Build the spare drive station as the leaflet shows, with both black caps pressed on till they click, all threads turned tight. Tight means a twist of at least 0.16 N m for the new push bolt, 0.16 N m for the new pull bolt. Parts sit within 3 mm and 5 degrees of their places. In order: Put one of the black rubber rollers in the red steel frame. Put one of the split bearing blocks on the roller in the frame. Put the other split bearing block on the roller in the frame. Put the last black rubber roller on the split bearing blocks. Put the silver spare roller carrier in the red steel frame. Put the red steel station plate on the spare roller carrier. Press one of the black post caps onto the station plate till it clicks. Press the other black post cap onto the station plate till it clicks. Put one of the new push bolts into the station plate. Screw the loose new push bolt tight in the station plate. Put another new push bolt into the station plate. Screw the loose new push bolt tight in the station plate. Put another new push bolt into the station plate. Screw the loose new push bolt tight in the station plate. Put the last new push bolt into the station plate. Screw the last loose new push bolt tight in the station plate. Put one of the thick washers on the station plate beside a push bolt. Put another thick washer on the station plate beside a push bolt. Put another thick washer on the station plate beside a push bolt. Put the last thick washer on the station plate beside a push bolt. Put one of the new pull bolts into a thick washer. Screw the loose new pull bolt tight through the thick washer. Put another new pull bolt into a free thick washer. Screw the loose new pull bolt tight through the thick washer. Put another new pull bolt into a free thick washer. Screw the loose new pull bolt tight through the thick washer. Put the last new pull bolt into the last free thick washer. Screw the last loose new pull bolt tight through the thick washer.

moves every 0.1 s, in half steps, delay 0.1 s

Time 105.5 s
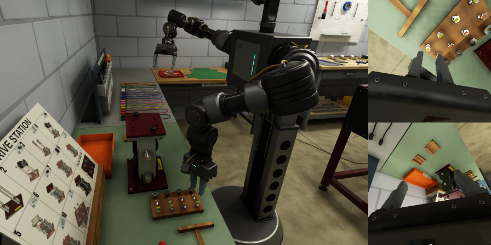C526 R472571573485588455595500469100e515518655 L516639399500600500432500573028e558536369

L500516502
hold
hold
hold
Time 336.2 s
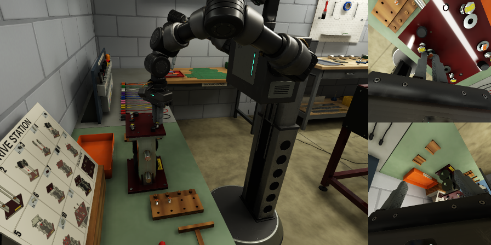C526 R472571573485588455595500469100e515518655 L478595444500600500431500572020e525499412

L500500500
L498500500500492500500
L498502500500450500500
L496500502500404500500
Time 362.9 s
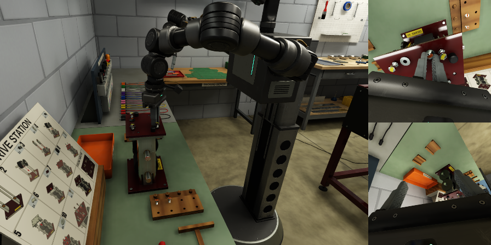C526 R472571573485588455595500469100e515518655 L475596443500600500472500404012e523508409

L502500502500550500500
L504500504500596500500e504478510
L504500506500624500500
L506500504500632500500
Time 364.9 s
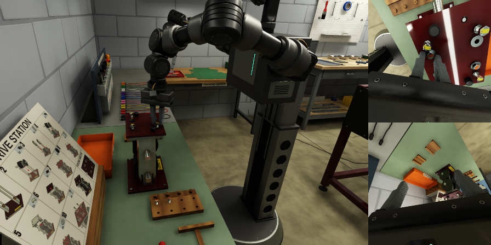C526 R472571573485588455595500469100e515518655 L477596444500600500402500518020e523504410

L494500498500366500500e496522492
L494500496500366500500e498506500
L496500494500368500500
L498500496500376500500e500496502
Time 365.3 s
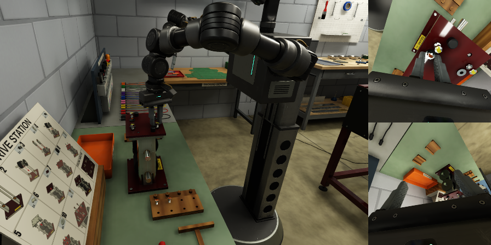C526 R472571573485588455595500469100e515518655 L476596444500600500423500436020e523508409

L500500496500416500500
L500500498500460500486
hold
L500500500
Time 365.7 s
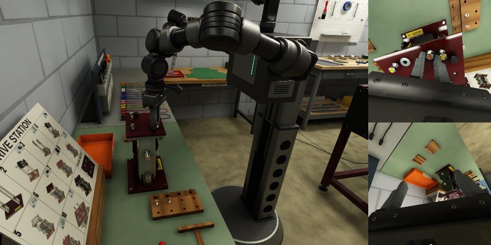C526 R472571573485588455595500469100e515518655 L475596443500600500472500404020e523507409

hold
hold
hold
L502500502500550500500e502484510
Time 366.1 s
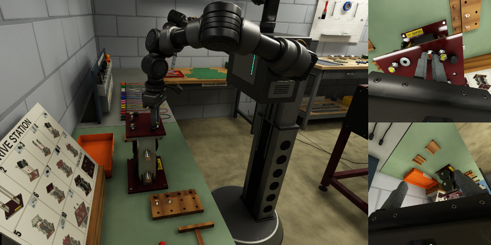C526 R472571573485588455595500469100e515518655 L475596443500600500472500404012e523507409

L502500504500600500500
L504500506500632500500
L506500504500636500500
L506500504500636500500e503470516
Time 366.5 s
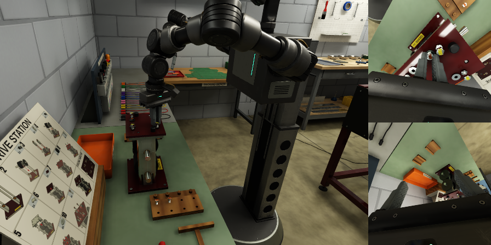C526 R472571573485588455595500469100e515518655 L476596444500600500428500430012e523504411

L508500502500636500500
L508500502500636500500e504486504
L508500500500636500500e504496496
L508500498500638500500e504502492
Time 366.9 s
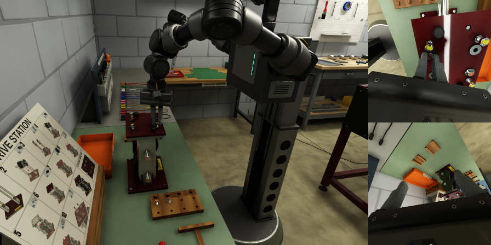C526 R472571573485588455595500469100e515518655 L477596444500600500402500522012e524500413

L508500496500630500500e504494498
L506500496500588500500e504494498
L504500498500540500500
hold
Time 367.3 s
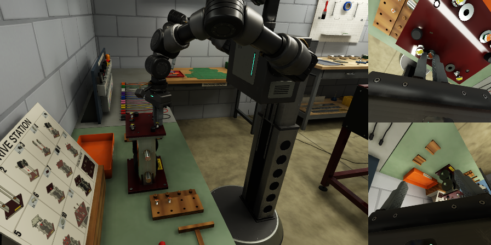C526 R472571573485588455595500469100e515518655 L478596444500600500440500580013e525499412

hold
hold
L500500500500486500510
L500500500500472500504
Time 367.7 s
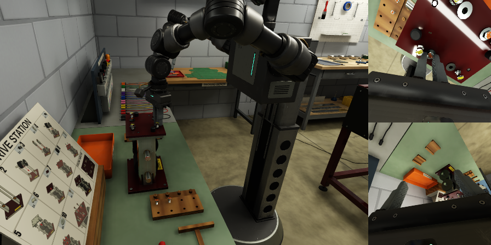C526 R472571573485588455595500469100e515518655 L478596444500600500441500581013e525499412

L500500500500474500500
hold
hold
hold
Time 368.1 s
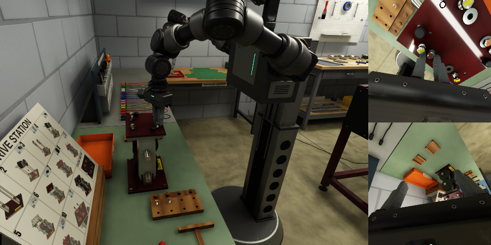C526 R472571573485588455595500469100e515518655 L478596444500600500431500572017e524500412

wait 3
L500480500
L500460496500498500500
L507454482500492500500
L515468465500482500509
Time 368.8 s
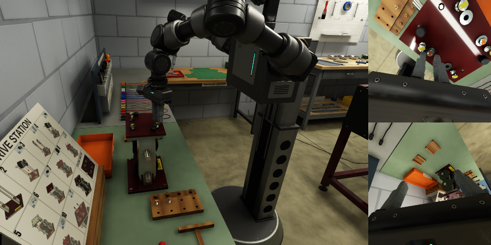C526 R472571573485588455595500469100e515518655 L478592443500600500430500572017e525498412

L528488431500470500500
L535506403500458500500
L540530385500450500500e549538408
L540550385500446498500e547552412
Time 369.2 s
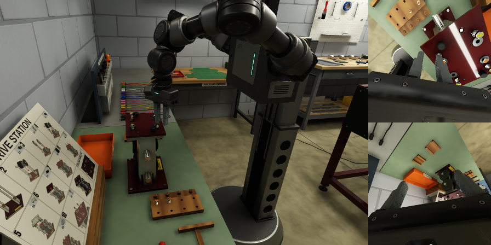C526 R472571573485588455595500469100e515518655 L482589433500600500419500559026e532496403

L538572393500444498500e541560423
L531588405500442500500
L522602429500444500500e520584447
L518618445500446500500e509598458
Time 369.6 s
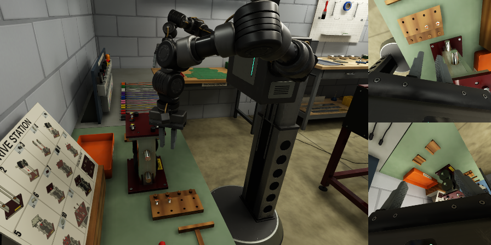C526 R472571573485588455595500469100e515518655 L490604410500600500402500522026e540507388

L513628462500450500500
L509630474498454500500
L504624486498460500500
L502616494498468502500
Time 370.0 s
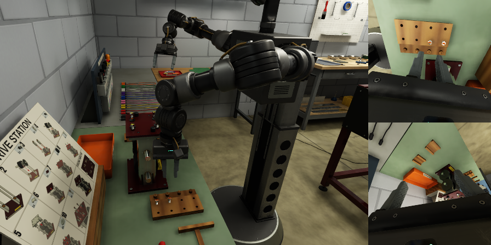C526 R472571573485588455595500469100e515518655 L492625404501600500400501492026e540526382

L500594498500480502500
L500566500
L500534500
hold
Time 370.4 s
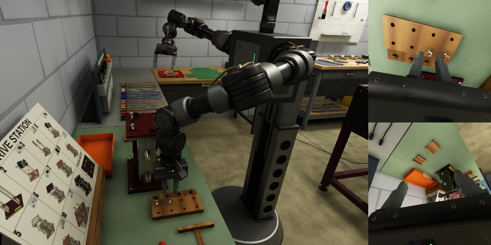C526 R472571573485588455595500469100e515518655 L492645403500600500403500477026e538539383

hold
hold
L500516500
L498530500e490514510
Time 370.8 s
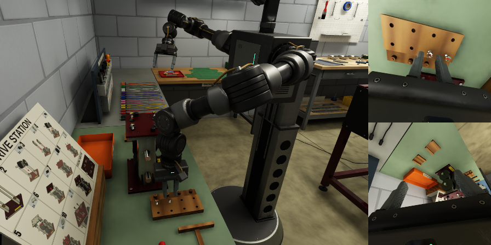C526 R472571573485588455595500469100e515518655 L492645403500600500403500477026e538540383

L500536500
L498526500
hold
L500506500
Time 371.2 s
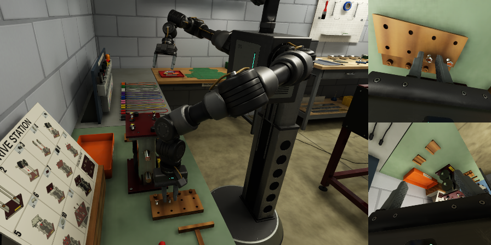C526 R472571573485588455595500469100e515518655 L492651403500600500403500477026e537543384

hold
L500500500500500500474
hold
hold
hold
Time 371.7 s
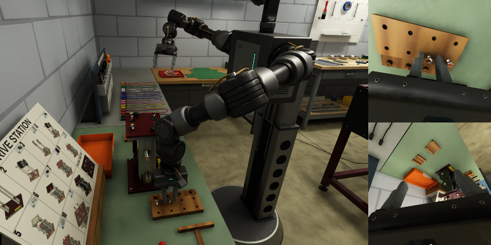C526 R472571573485588455595500469100e515518655 L492652403500600500403500477025e536544385

hold
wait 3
L500480500
L502456502
L502420506500498500500
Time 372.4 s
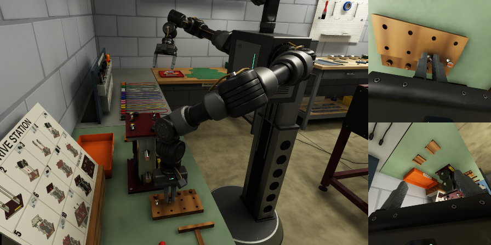C526 R472571573485588455595500469100e515518655 L492651403500600500403500477012e537543385

L508396512500494500500
L513380532500484500500e516424489
L524378557500472498500e514424492
L533386581500462498500e506432502
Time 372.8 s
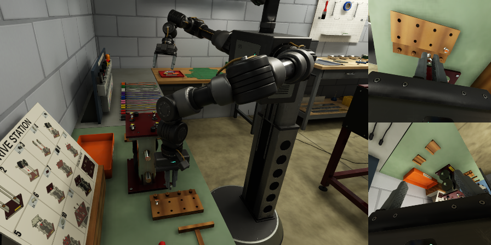C526 R472571573485588455595500469100e515518655 L493633405499600500404499473012e540532381

L537394593500456498500e496440514
L538404603500454498500e485442525
L532408609502452498500e474426543
L514410611502452498500e464422561
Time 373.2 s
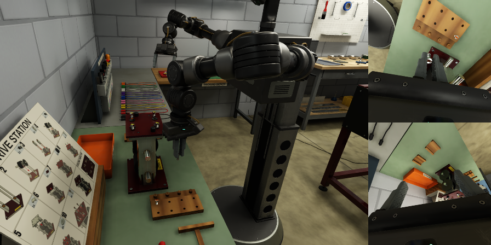C526 R472571573485588455595500469100e515518655 L499612422499600500415499448012e540520383

L490410610500454498500e457420575
L456416603500456498500e453422592
L425424589500462500500e450432600
L397438572502474500500e450454600
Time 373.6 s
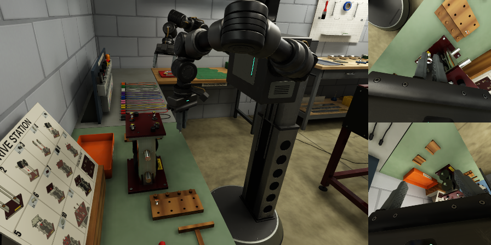C526 R472571573485588455595500469100e515518655 L499596442500600499434500425012e533505396

L390450560502488500500
L404466545
L427480531
L461512515
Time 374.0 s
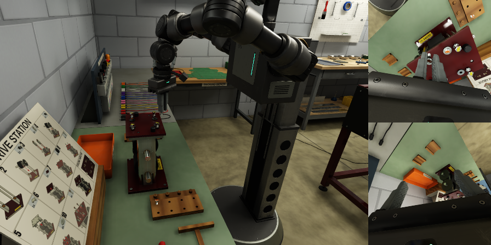C526 R472571573485588455595500469100e515518655 L481586453501600500443501418012e524498415

L486534506
L500532498
L500516498
hold
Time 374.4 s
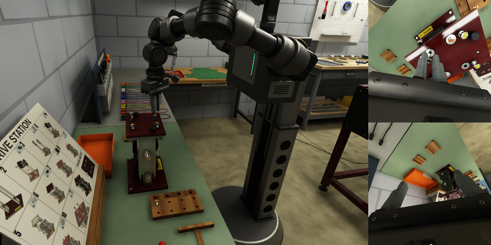C526 R472571573485588455595500469100e515518655 L474589456500600500443500418012e520501419

hold
hold
L502502500
L500508498
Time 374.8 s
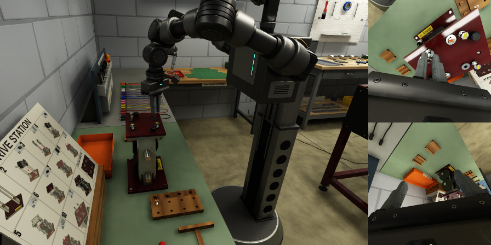C526 R472571573485588455595500469100e515518655 L474589456500600500443500418012e520502419

L500510498
L500510498
L502510500
L502510500
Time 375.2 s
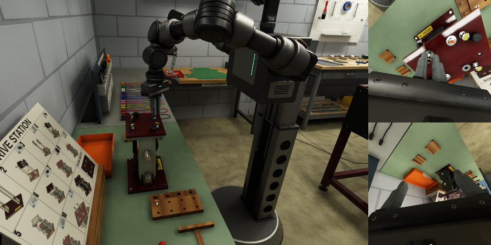C526 R472571573485588455595500469100e515518655 L474591456500600500443500418012e520503419

hold
hold
L500500500
hold
